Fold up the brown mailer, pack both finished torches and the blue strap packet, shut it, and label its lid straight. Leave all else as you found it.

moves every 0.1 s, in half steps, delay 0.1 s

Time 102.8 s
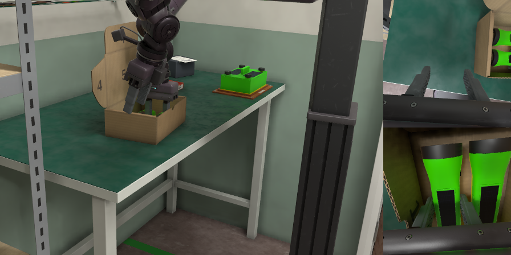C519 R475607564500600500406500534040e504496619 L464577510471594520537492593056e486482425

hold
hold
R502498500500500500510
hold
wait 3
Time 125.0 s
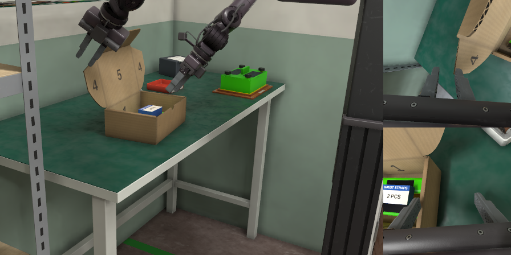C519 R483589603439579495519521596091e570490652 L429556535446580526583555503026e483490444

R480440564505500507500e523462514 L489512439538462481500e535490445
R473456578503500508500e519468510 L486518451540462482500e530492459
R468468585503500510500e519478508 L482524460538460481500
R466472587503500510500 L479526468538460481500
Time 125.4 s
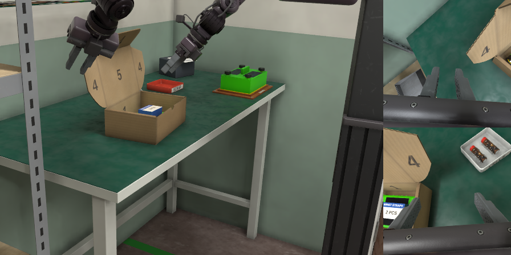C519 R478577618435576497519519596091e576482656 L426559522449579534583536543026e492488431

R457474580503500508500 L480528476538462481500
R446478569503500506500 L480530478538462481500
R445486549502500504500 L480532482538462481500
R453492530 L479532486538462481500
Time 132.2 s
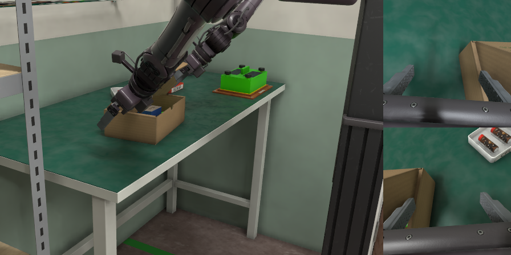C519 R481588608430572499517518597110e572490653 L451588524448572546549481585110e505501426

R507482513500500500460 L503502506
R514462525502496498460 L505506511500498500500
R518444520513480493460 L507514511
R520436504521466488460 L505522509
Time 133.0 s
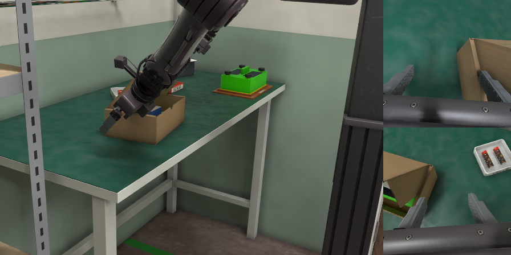C519 R487571610440580494488499599070e580477657 L451592527447571547549479585110e505505428

R509450473528456482500
R505454466528456482500
R500460456528456482500 L502516496492498501500
R495466443528456484500
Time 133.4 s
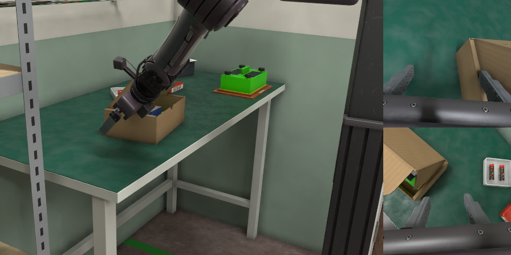C519 R489560604453588494455482587056e573470657 L451592527448570548549478584110e505505428

R484476428528458484500
R476488415526462484500e367476438
R472496409523466486500e373480422
R472498409521468488500e384486411
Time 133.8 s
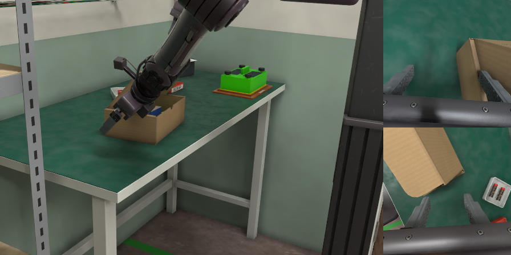C519 R485554589465594499427473563056e549465648 L451592527448570548548478585110e505505428

R472498409519468488500e398484402
R474500415519470490500e413492400
R480508436515476491500e441502420
R490518459509484495500e465510447
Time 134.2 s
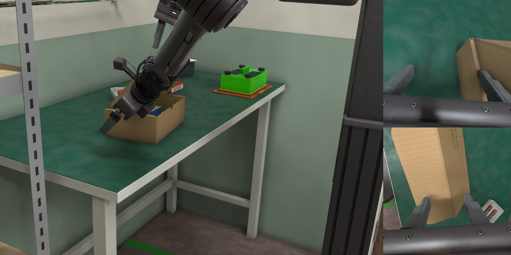C519 R479554569473596507412472539056e526462627 L451592527448570549549478584110e505505428

R499528484e482512472
R508536497e491518489
R516542497
R518544496
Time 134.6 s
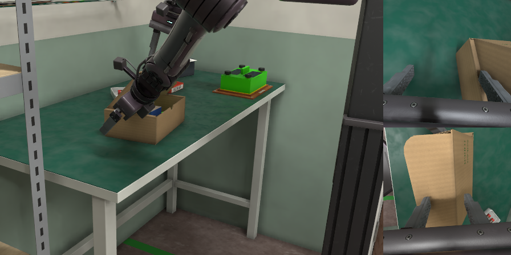C519 R478560563475596509409473532056e521464619 L451592527448570549549478585110e505505428

R518546496
R514546497
R504540500
R492534503
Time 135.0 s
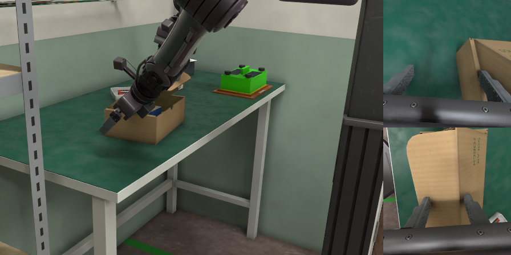C519 R481570562475596509409473532056e521471618 L451592527448570549548478585110e505505428

R485526509
R481520510
R479516510
R479512510
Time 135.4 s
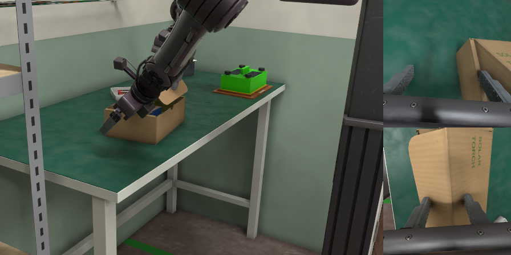C519 R479576563475596509409473532057e520474617 L451592527448570548548478585110e505505428

R479508510
R479508510
R491510505
R506516501
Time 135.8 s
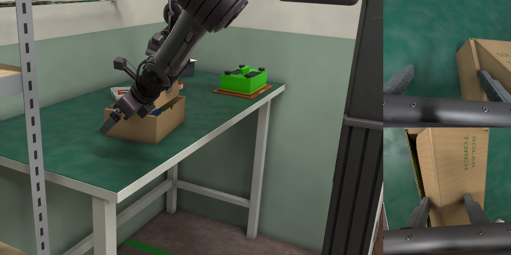C519 R474579564475596509409474532057e520476617 L451592527448570548548478585110e505505428

R512522499e497504492
R512524499e497508490
R508516501
hold
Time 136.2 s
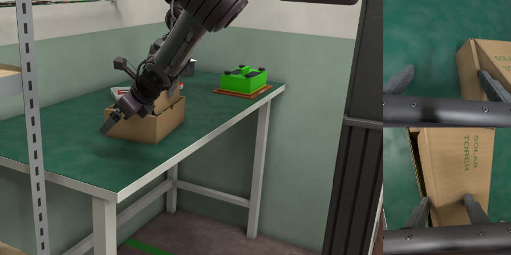C519 R476583564474596509409473532058e520477616 L451592527448570548548478585110e505505428

R502504502
R502504502500500498500
hold
R504504502500500498518
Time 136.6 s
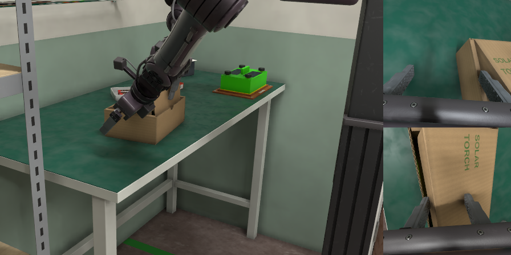C519 R477583564474596509409473532058e520477615 L451592527448570548548478585110e505505428

R518508498498500496500
R533514493
R535520493498500496500
R527524494
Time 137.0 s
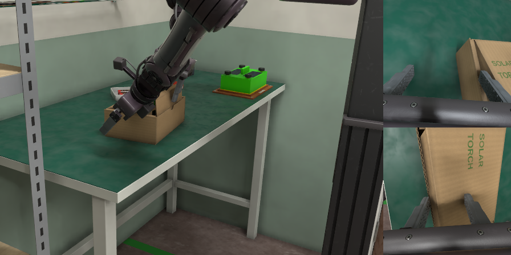C519 R481586562476597508409474532069e520479616 L451592527448570549549478584110e505505428

R514526497
R512530499
R510528499
R508524501
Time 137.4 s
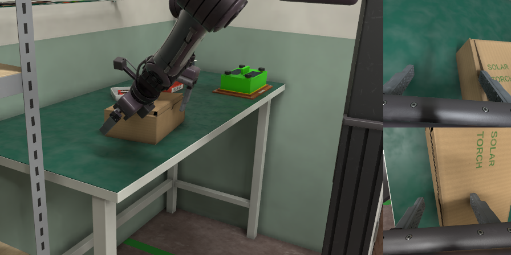C519 R484592562476597509409475532076e521483615 L451592527448570549549478585110e505505428

R504518500
R502512500
hold
R502504500 L500512496
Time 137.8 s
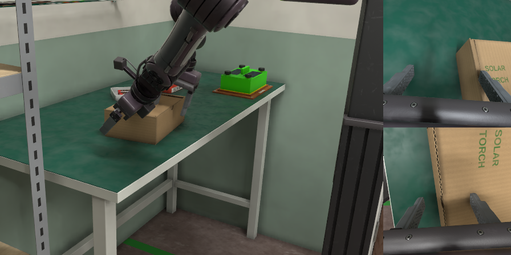C519 R484594562475596509409474532076e521484614 L451592527448570548548478585110e505505428

R502484500 L501494490
R502456504e497470510 L502474480490498499500
R505426516500502500500e502452524 L513446469485496491500
R513416533e513446539 L532436455480494480500
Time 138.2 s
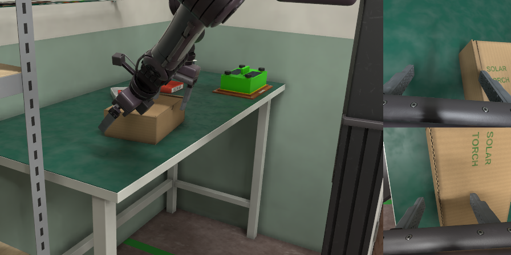C519 R483588562476597509409475532076e521481615 L451589524449573545547480586110e505503427

R518436562502506502500 L549448448474492472500
R520464588504508502500 L555466447469490465500
R519486602504510502500 L546476456472492471500e475488514
R519496604504510502500 L533484469480494480500
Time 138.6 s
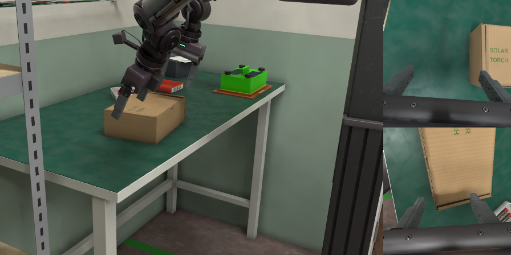C519 R488575580475596512411472537076e530471631 L462578512466591524538490592110e502493423

R521496602504510502500e555480559 L518492482489496487500
R523494600504508502500e557478555 L509496493
R523496600506508503500e564484552 Le497504506
R523496600506510503500e566492548
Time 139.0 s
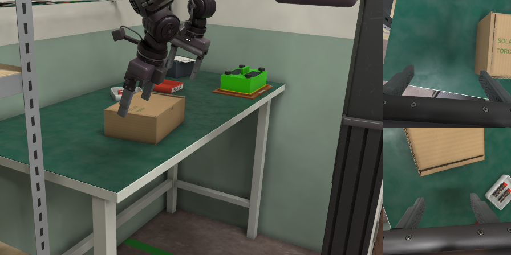C519 R492575603474595517414470542076e543467644 L464577509471594519536492593110e501493424

R521496602504510504500e576498547
R523500602504510504500e582510544
R523496602504510502500
R521494600504510502500
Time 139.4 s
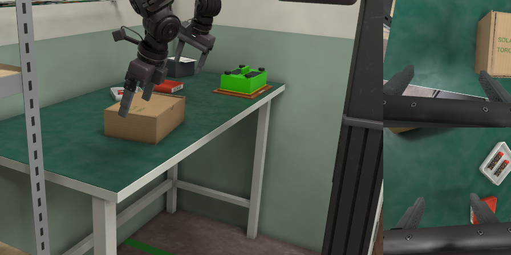C519 R496574623474594521418467547076e557467652 L464577509471594519536492593110e501493424

R521494600506508503500e575512519 L502500498
R523496600506508503500e569510514
R523496600504510504500e561500512
R521494602504510504500e552496505
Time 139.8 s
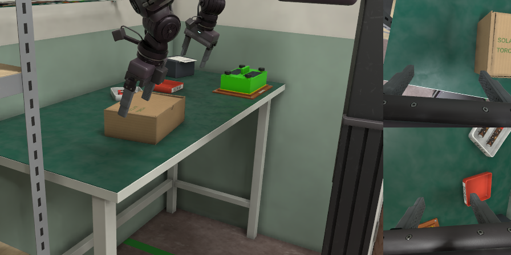C519 R501573646474593526422464551076e574468657 L464577509471594519536492593110e501492424

R523496600506510503500
R521494600506510503500
R521494598504510502500
R521494598504510504500
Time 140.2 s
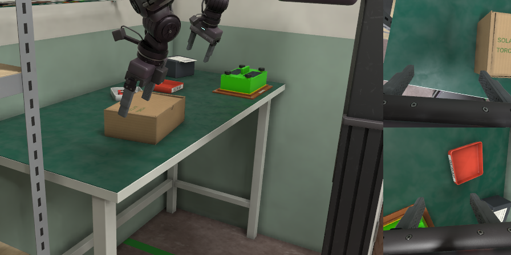C519 R505572669474591531427460556076e586468658 L464577509471594519536492593110e501493424

R521496600506508505500
R523494600506508503500
R523494598504510502500
R520494594504510504500
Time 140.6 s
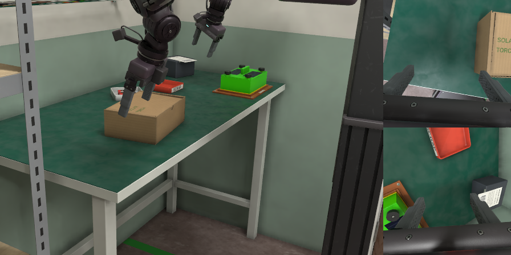C519 R510572692474590536432457559076e591468658 L465577510471594519536492593110e501493424

R517494576504508502500
R513494553504506502500
R506496527
hold
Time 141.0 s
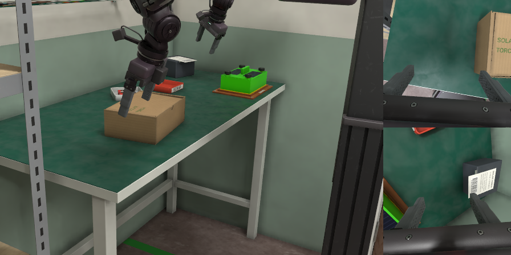C519 R513571708474588539436454562076e591469658 L464577510471594519536492593110e501493424

hold
hold
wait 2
R500498496
R501498494
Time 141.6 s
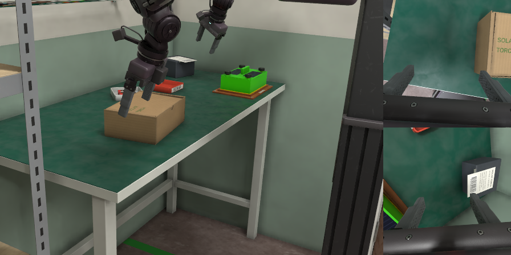C519 R513571708474588539436454562076e591469658 L465577510471594519536492593110e501493424

hold
hold
hold
B503497500
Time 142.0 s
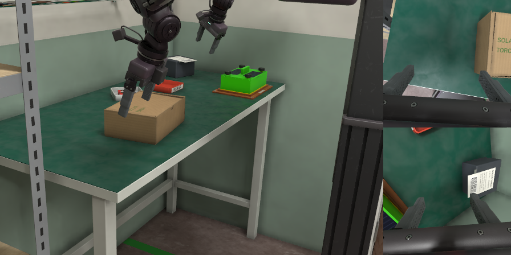C519 R513571707474588539436454562076e591469658 L465577510471594519536492593110e501493424

B513490500
B524482500
B531477500
B531476500
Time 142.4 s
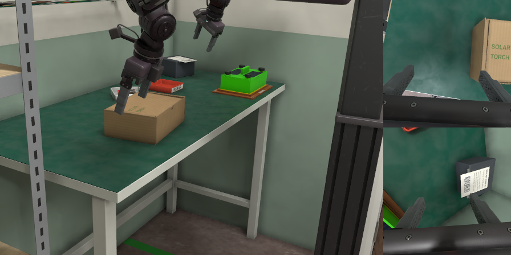C519 R509570714474588540437453562076e587469664 L460577516471594520536492593110e497493430

B524481500
B512491500
hold
hold
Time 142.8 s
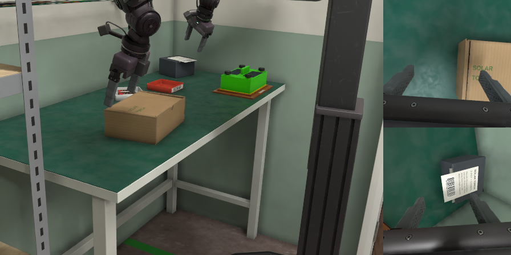C519 R502573726474589538436455562076e581469675 L453577529471594518536493593110e490492441

R505490490502500500500
hold
hold
hold
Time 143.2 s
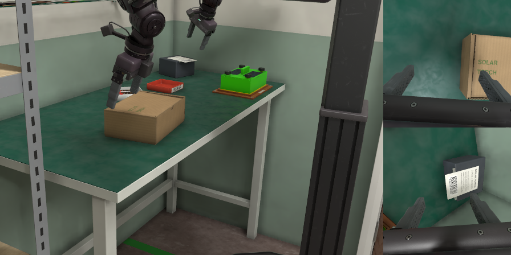C519 R503571723474588540436454562076e581469674 L455577525471594519536492593110e491492440

hold
hold
hold
R498508502500500500460
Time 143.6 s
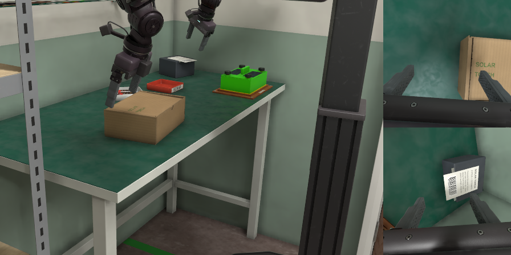C519 R503571724474588539436454562076e581469674 L455577526471594519536492593110e491492440

R493526511500500500460
R488540517502498500460 L498500502
R488546521
R488546521502500502465
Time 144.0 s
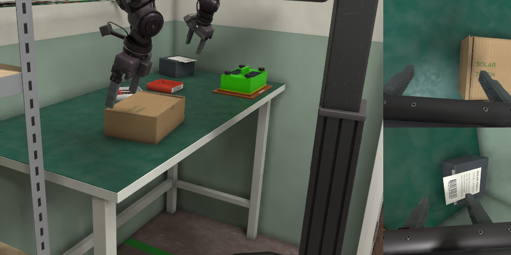C519 R501578727474588540436454561053e576471674 L454577526471594519536492593110e491493440

R488544521
R490538517
R491532511
R493524509
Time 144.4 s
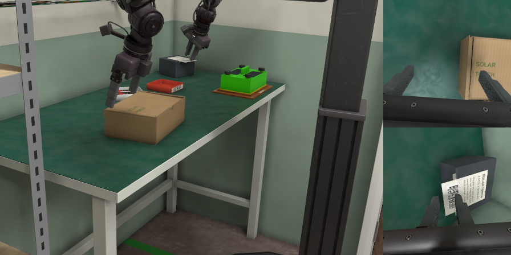C519 R498589732473588540436453561026e565479673 L454577526471594519536492593110e491493440

R495516506
R498508502
R500504502
R498500504
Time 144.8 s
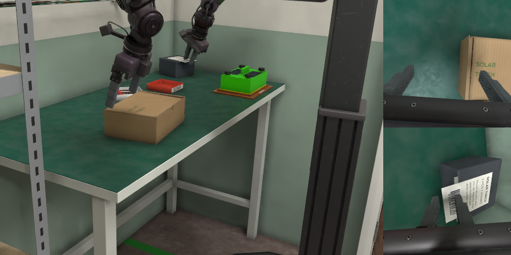C519 R497592734473588540436453561026e562481672 L454577526471594519536492593110e491493440

R496494502
R496488502
R496484504
R498480504
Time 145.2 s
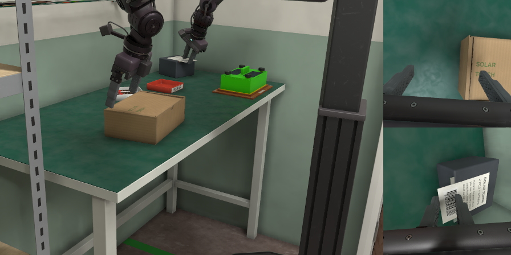C519 R496591735473588540436453561026e561481671 L454577526471594519536492593110e491493440

R498482502
R500490500
hold
R500496498
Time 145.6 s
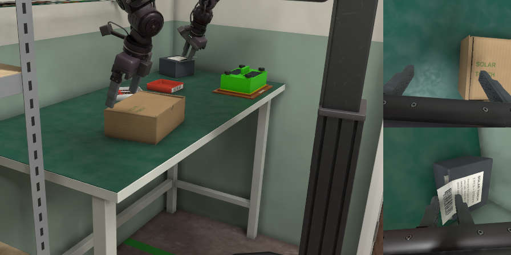C519 R495588736473588540436453561026e562480672 L454577526471594519536492593110e491493440

hold
hold
hold
B496502500
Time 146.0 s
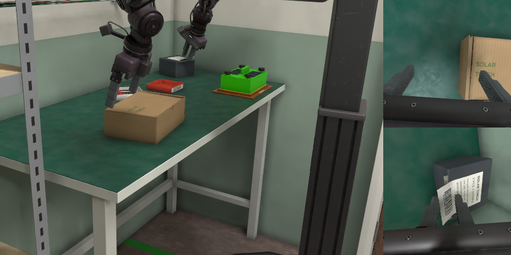C519 R495588736473588540436453561026e561480672 L454577526471594519536492593110e491493440

B486509500
B473517500
B466521499
B467520499
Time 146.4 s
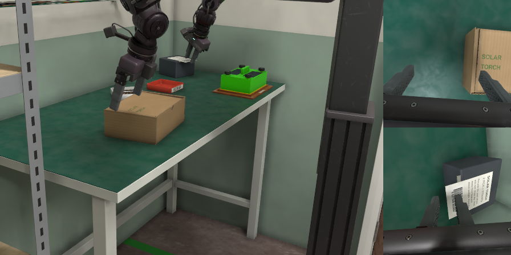C519 R500590729473588540436453561026e566480666 L459577520471594519536492593110e495492434

R504494496500500500500 B476515500
hold
R489514509
hold
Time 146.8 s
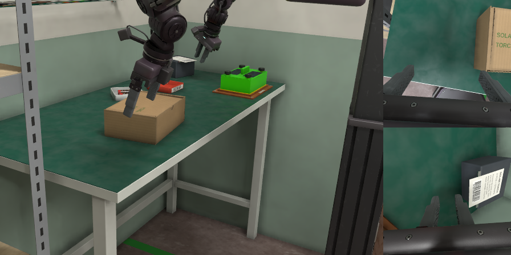C519 R508586718473587540437452561026e573480656 L467576509470593520536492593110e502493425

hold
hold
hold
hold
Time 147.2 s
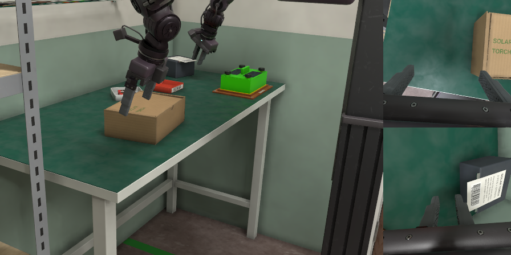C519 R506589721473588540436453561026e573480657 L465577512471594519536492593110e502493426

hold
hold
hold
B501499500
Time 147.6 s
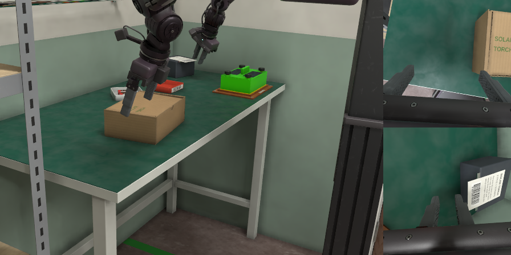C519 R506589720473588540436453561026e573480657 L465577511471594519536492593110e502493426

B508493500
B517484500
B523478501
B521481501
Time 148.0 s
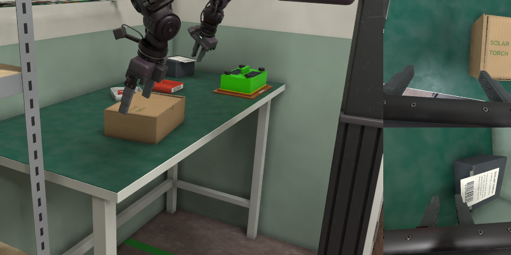C519 R504587725473587540436452561026e571480661 L463577516471594520536492593110e500493430

B513489500
hold
hold
hold
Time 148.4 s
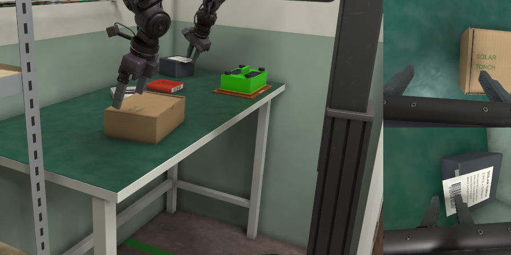C519 R500590733474588539436453561026e567480669 L459577524471594519536493593110e496492437

hold
hold
hold
hold
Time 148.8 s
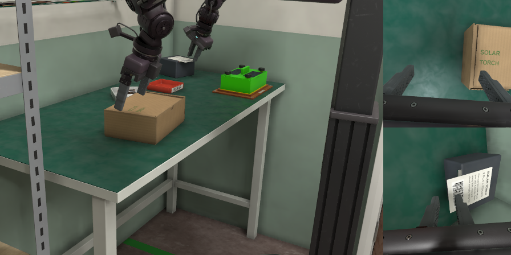C519 R501588731473588540436453561026e567480668 L460577522471594519536492593110e496493437

hold
hold
R494496497 L503498494
R484504501
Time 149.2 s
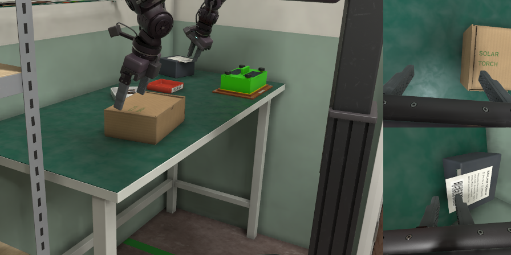C519 R501588732473588540436453561026e567480668 L460577522471594519536492593110e496492437

R482512504
R487514507
R493510505
R500504502
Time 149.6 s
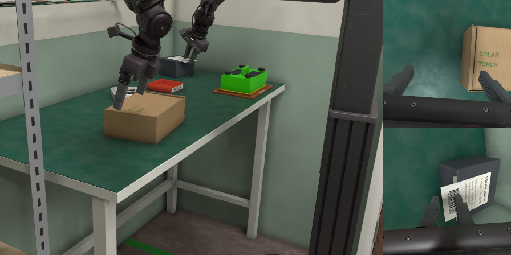C519 R497591734473588540436453561026e562483666 L460577523471594519536492593110e496493437

R500498500
R498494502 L502500498
R496490502
R496484502
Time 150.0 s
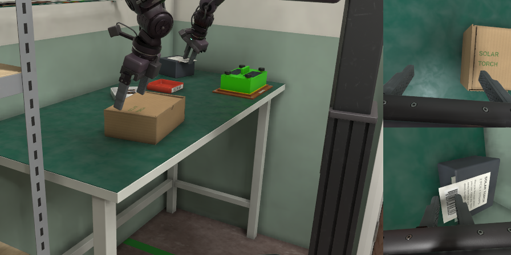C519 R496591734473588540436453561026e560485665 L460577523471594519536492593110e496493437

R496480502
R498482502
R500488500
hold
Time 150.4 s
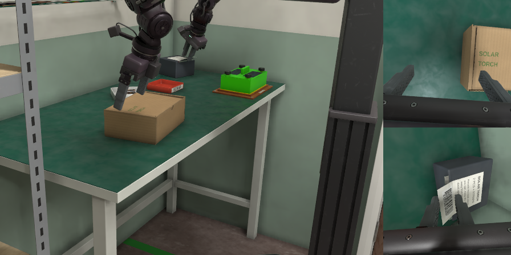C519 R495588735473588540436453561026e560483666 L460577523471594519536492593110e496493437

hold
hold
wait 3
R504496498
hold
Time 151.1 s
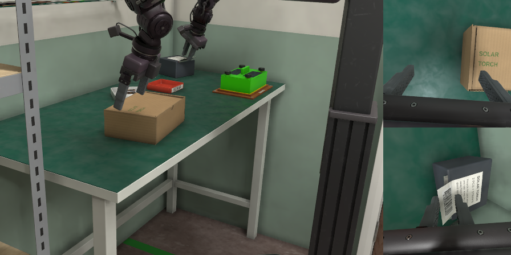C519 R495588735473588540436453561026e560483666 L460577523471594519536492593110e496493437

hold
hold
R500498496500500500474
hold
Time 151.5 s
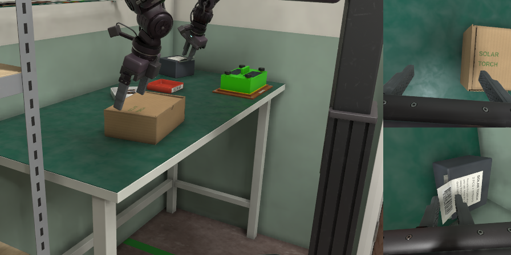C519 R495588736473588540436453561026e560483666 L460577523471594519536492593110e496493437

hold
hold
hold
hold
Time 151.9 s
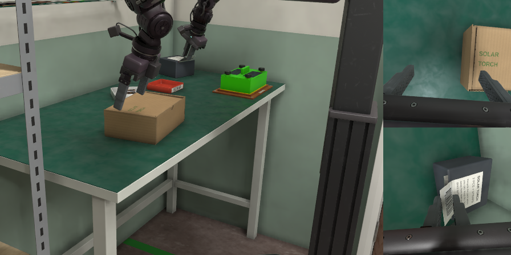C519 R495588735473588540436453561005e560483666 L460577523471594519536492593110e496493437

hold
hold
R509502491
R509490491
